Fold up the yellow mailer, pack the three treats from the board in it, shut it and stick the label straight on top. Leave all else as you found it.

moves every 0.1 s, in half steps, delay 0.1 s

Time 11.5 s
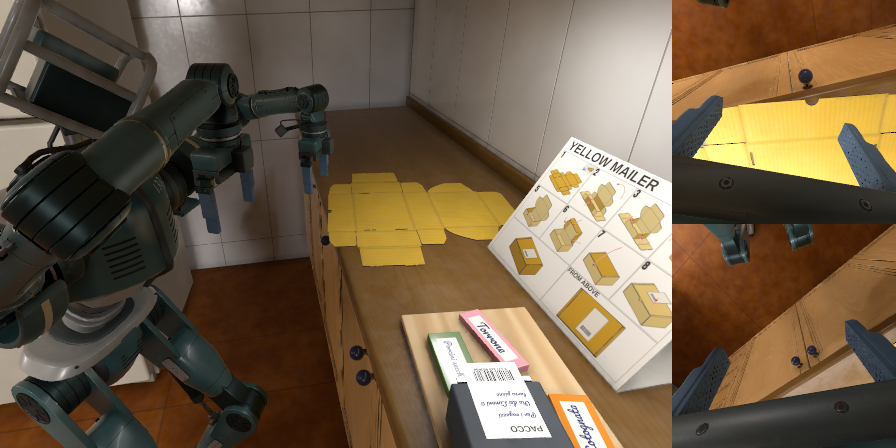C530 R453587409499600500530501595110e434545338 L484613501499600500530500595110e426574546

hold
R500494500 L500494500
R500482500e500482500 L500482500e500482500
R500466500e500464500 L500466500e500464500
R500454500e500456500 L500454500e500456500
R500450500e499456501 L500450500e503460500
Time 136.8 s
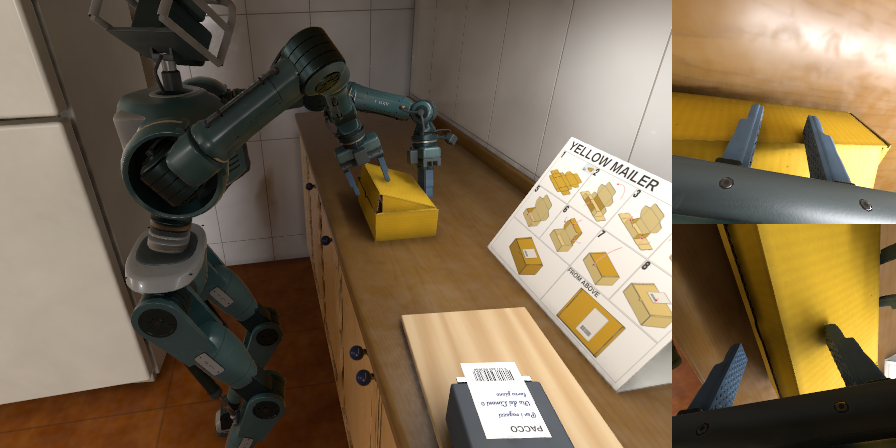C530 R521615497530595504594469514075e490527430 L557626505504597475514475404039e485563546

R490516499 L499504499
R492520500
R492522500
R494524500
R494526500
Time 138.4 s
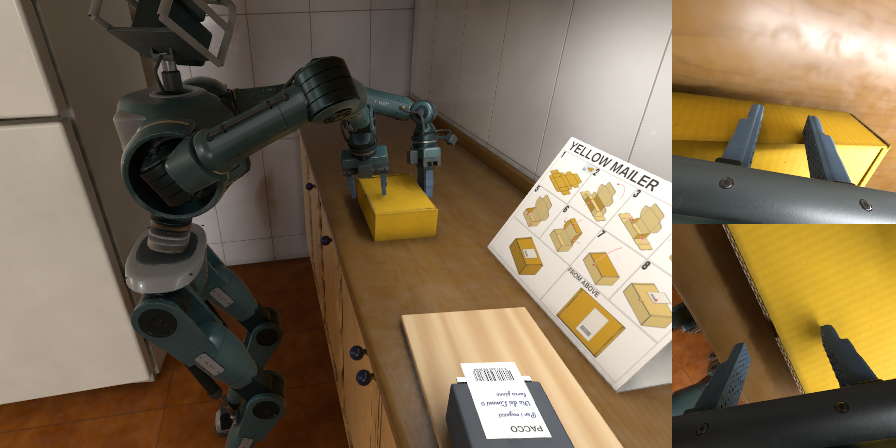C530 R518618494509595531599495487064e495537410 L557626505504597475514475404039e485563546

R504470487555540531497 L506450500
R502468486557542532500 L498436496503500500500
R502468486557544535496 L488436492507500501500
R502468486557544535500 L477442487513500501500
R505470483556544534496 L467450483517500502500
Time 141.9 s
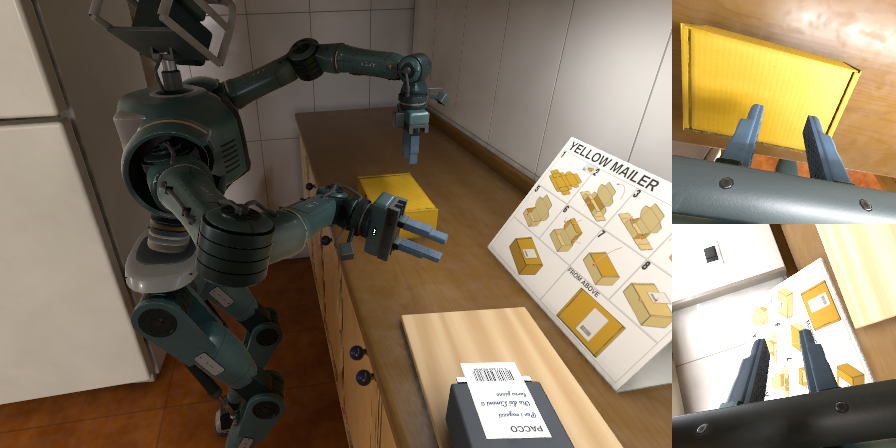C530 R541599391583519448485598513030e464569354 L543597497500600500515500401039e480540539

R467494381500542506500
R467494381502542507500
R465494383503544505500
R467494393503540505500
R481498434502524504500
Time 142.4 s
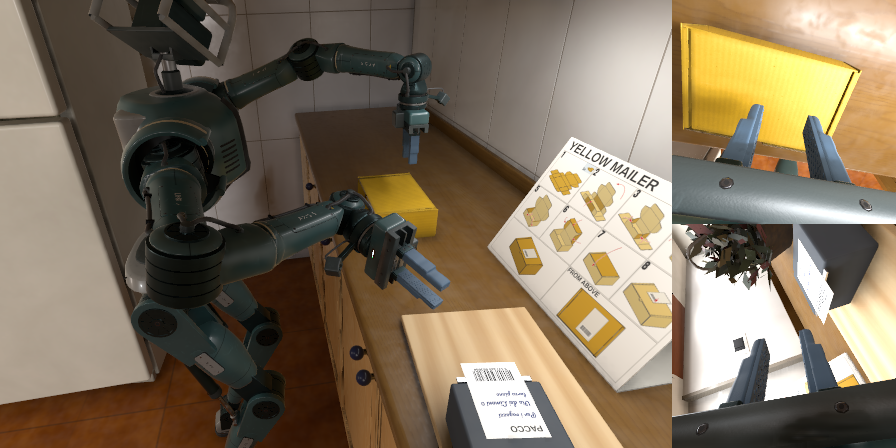C530 R532598359556524421486597520030e451570349 L543597497500600500515500401039e480540539

R493498478
hold
hold
hold
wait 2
L500502500
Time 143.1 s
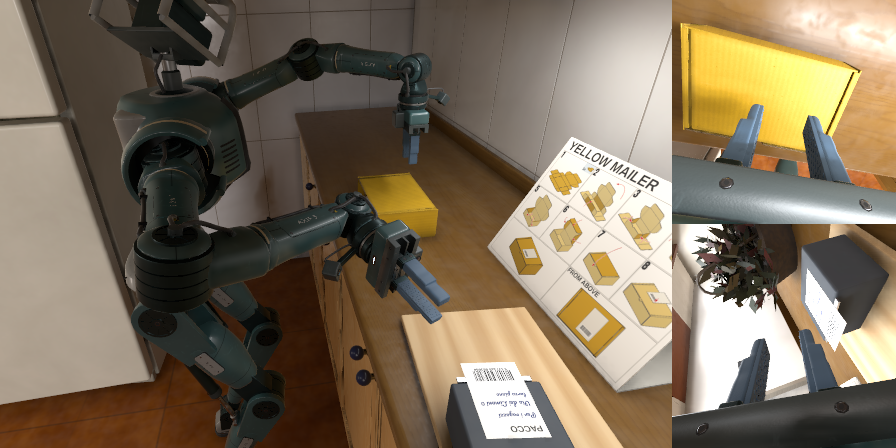C530 R532597356553525419486597520030e450570348 L543597498500600500515500401039e480540539

hold
hold
hold
R515522498496500496500
R531542496490498493500e533496511 Le500502500
R537550495488498492500
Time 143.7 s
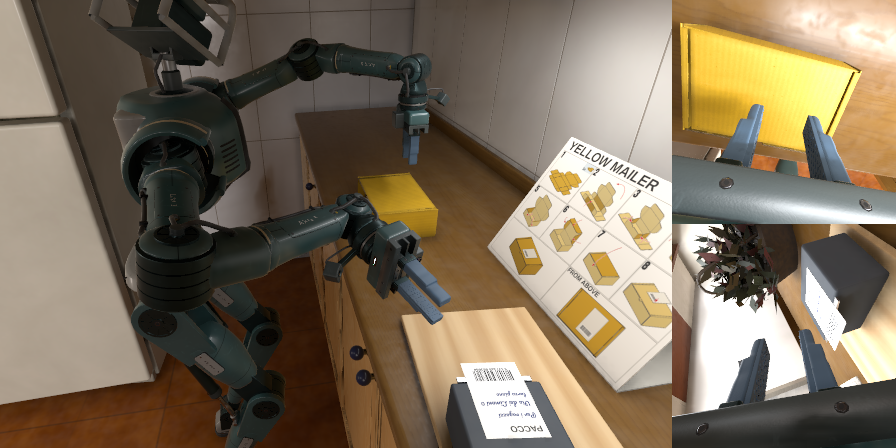C530 R534601356554522418488598518030e454570350 L543597498500600500515500401039e480541539

R537544495488498492500
R534548495490496493500
R532544494491496495500
R531538490493498496500
R530530484496498496500
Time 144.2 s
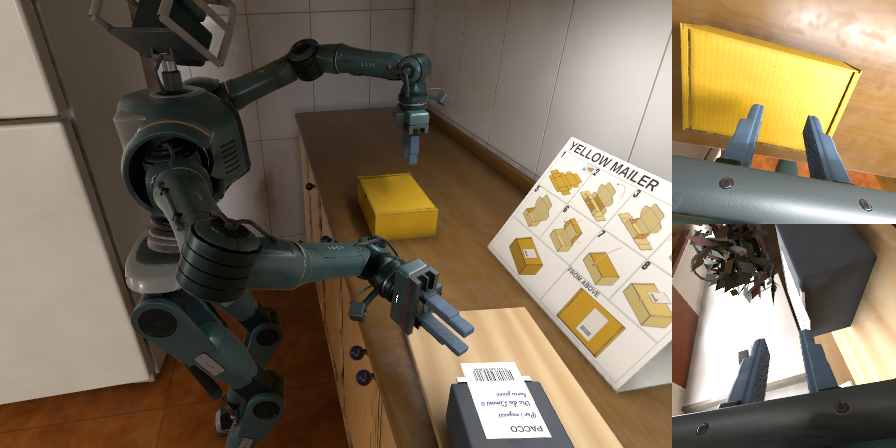C530 R542612355557511418494599509030e463572354 L543597498500600500515500401039e480541539

R526520477497498497500
R520512475
R512504484
R504500496
hold
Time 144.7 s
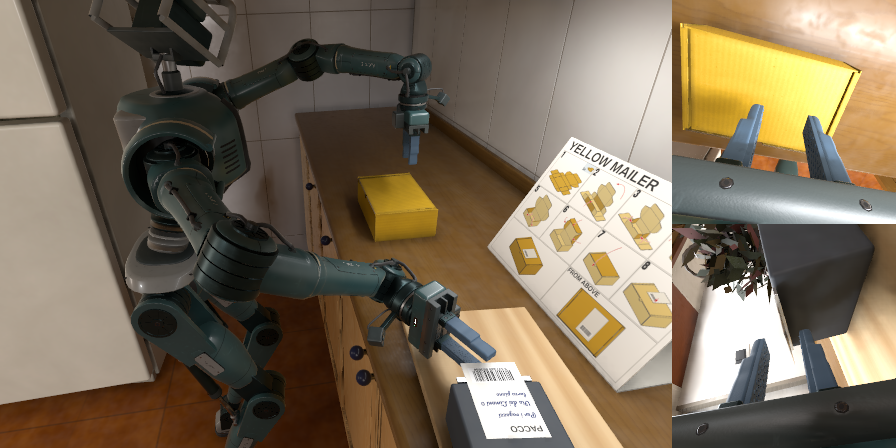C530 R549617350558507419496600506030e466573356 L543597497500600500515500401039e480541539

R499500499500500500470
hold
R500500500
hold
hold
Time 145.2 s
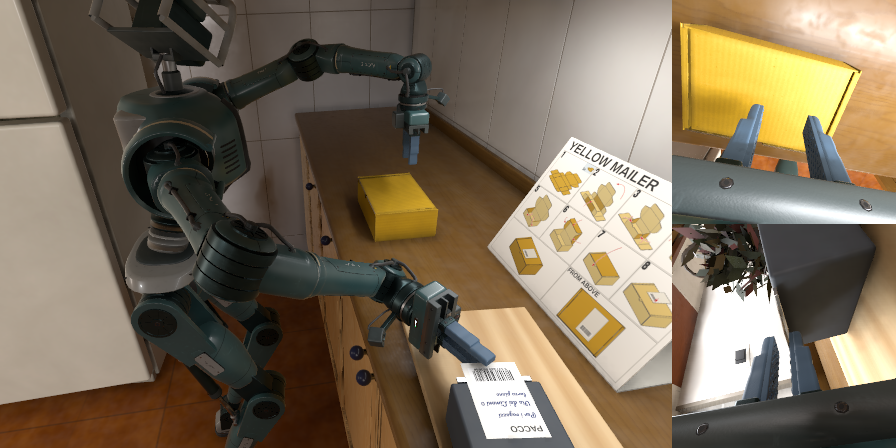C530 R549617349558507419496600506007e466573355 L543597497500600500515500401039e480541539

hold
hold
hold
R496486504
R492472512
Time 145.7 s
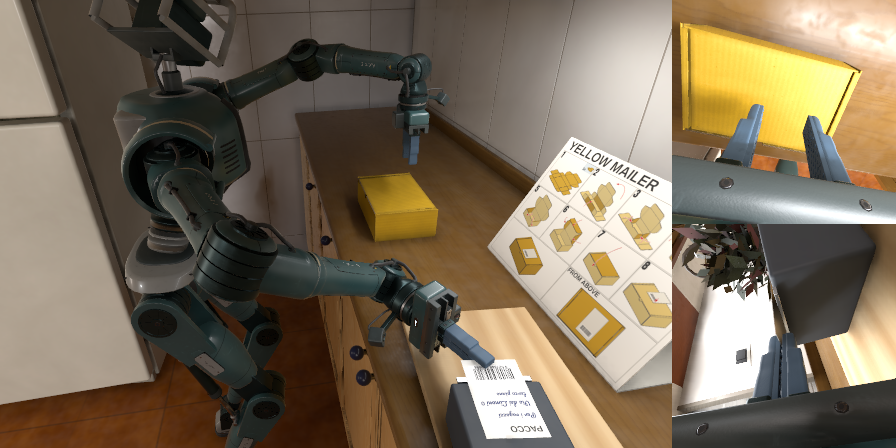C530 R549617349558507419496600506000e466573355 L543597497500600500515500401039e480541539

R486456522
R479448529
R475446542500498500500
R476448557500492500500e493484496 Le501500499
R483462579500482500500
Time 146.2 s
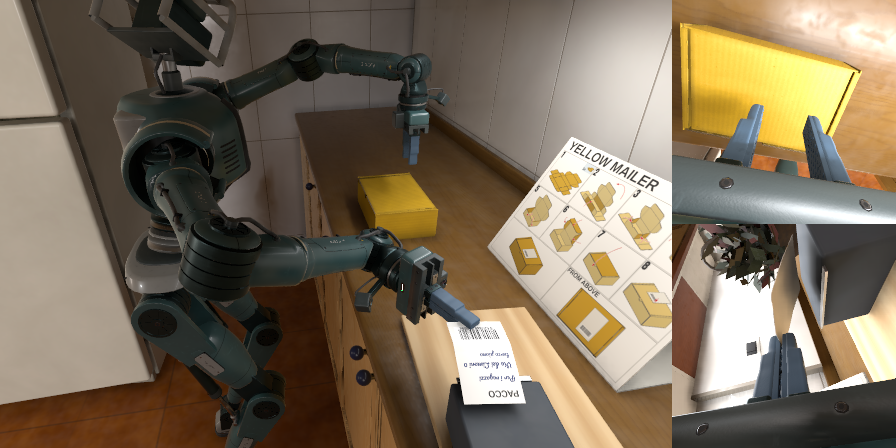C530 R543603360560507421496600506000e462570353 L543597497500600500515500401039e480541539

R491480602499470499500
R498496616499462499500
R502502620500460500500e528496514
R502504620500458500500e532492518
R502504623499458499500
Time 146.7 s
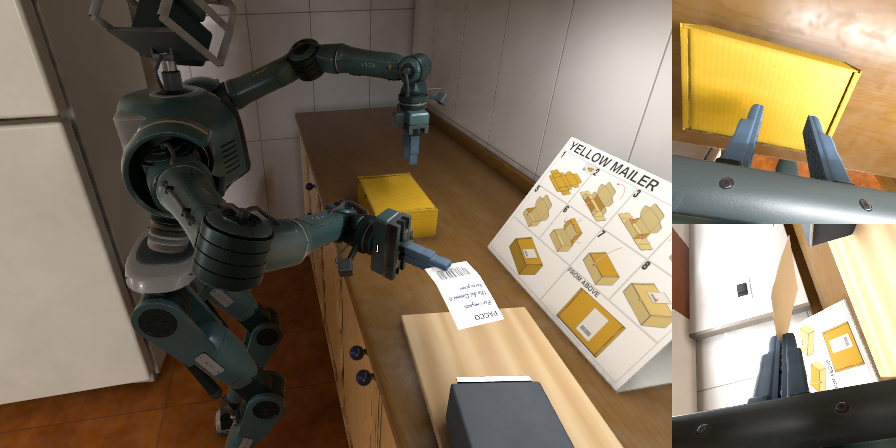C530 R541600388581507442494600505000e466569355 L543597497500600500515500401039e480541539

R501506625499458499500
R502506623500458500500
R499504623500458500500e543498533
R495504625499456501500e545490540
R494504624500456500500
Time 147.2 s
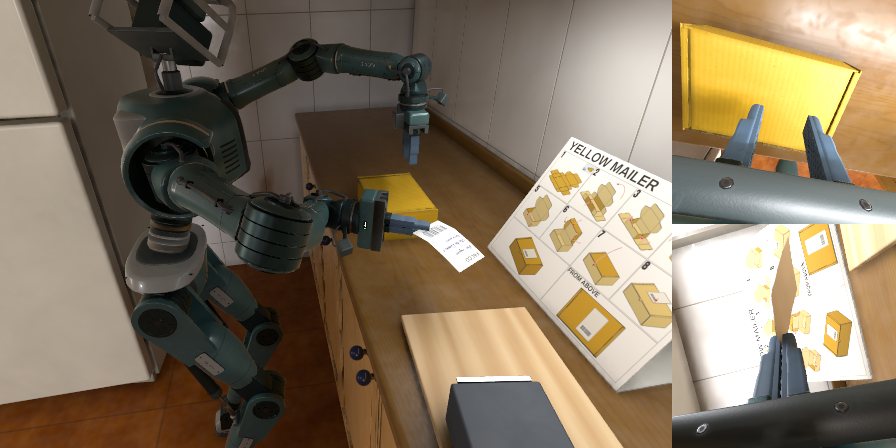C530 R540602422597507478493600502000e477569364 L543597497500600500515500401039e480541539

R491506627500456500500
R487506623500456500500e538498542
R484504625499456499500e539496546
R480504624499454499500e534500546
R477506624500454500500e532496542
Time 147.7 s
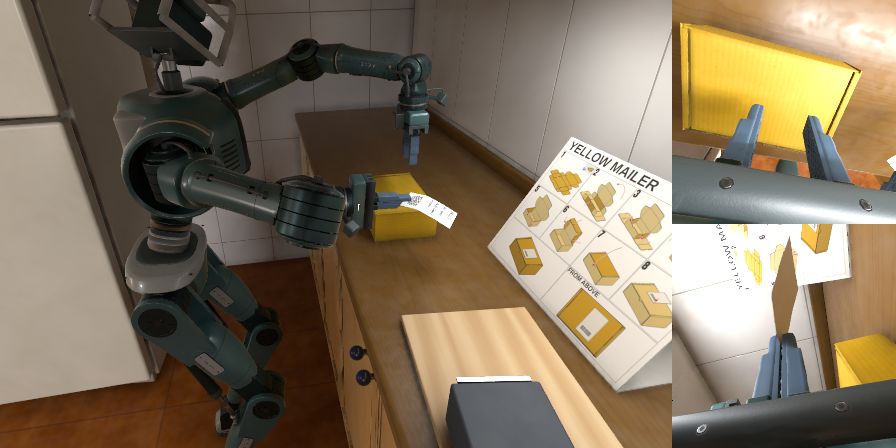C530 R535603459597507524494600498000e490569378 L543597498500600500515500401039e480541539

R473506623500452500500e529494545
R468504622500452500500e526496545
R467506621499452501500e524498545
R468506614499454501500e522494544
R480502568500472500500
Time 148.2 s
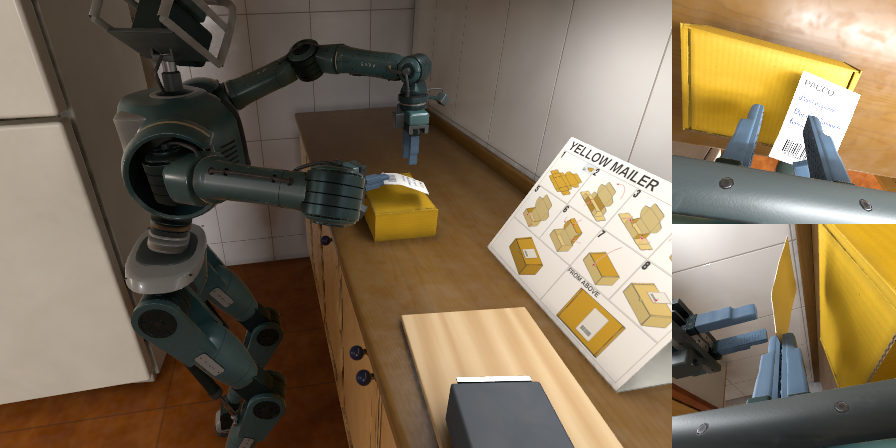C530 R526605492577507563494600496000e497567392 L543597498500600500515500401039e480541539

R493500520
hold
hold
hold
hold
R503512503500498500500 L504522504
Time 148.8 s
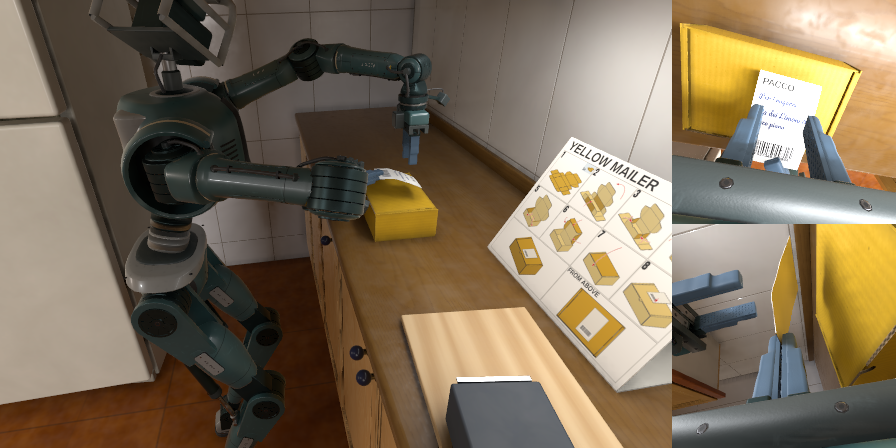C530 R525605495575507566495600496000e498568393 L543597498500600500515500401039e480541539

R506524505 L509546505500498500500
R504532504 L510562507
R501532501 L510562504
R497530500 L507560501
R496530499e503514508 L506556500
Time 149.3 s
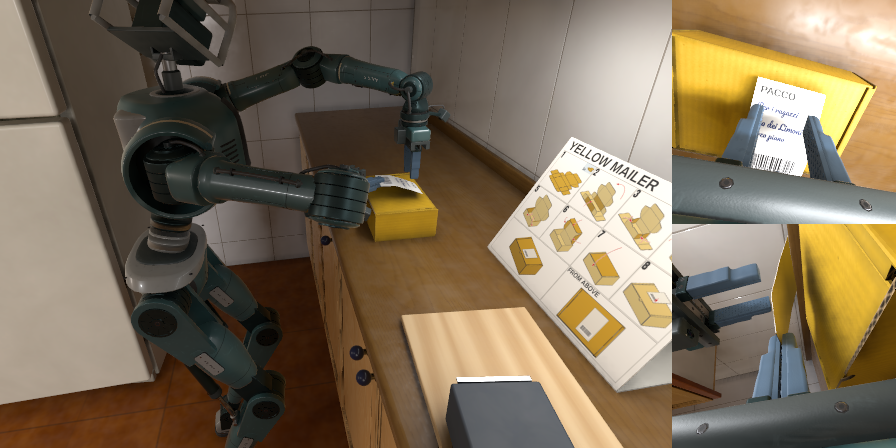C530 R526611496574507567495600496000e498572394 L545609499500600500516500401039e482546540

R496528499e502516507 L503546500
R496520499e500516506 L500534500
R497512500 L500522500
L500516500
L500508500
